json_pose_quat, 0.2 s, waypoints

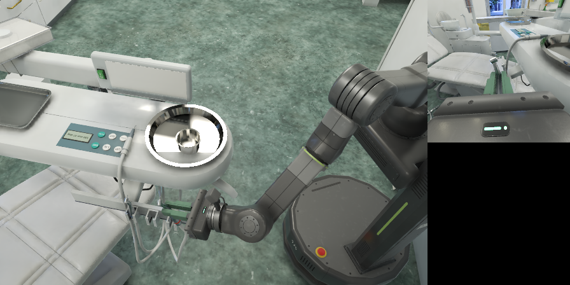R -33 816 907, 58 77 -28, 81 -59 5, 12. Camera -451 855 1663, 60 -22 -77, -32 -95 2
{"arm": {"position": [-0.033, 0.816, 0.907], "rotation": [0.255, -0.706, -0.374, -0.545], "gripper": 0.012}}

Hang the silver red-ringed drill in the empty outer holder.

{"arm": {"position": [-0.028, 0.818, 0.883], "rotation": [0.285, -0.663, -0.348, -0.598], "gripper": 0.000}}
